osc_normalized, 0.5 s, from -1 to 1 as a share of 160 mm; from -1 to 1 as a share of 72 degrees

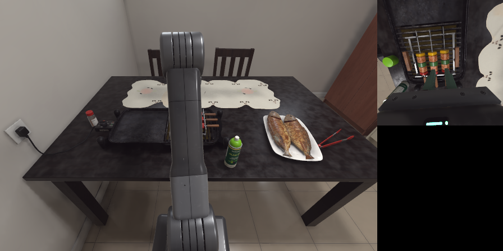R 673 10 230, -1 0 -100, 100 4 -1, 22. Base. Head 2 40. Camera -82 3 671, 76 2 -65, 3 -100 0

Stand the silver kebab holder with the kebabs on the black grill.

[-0.295, 0.187, 0.335, 0.000, -0.003, 0.000, -0.79, 0.000, 0.000, 0.000, 0.000, 0.000]
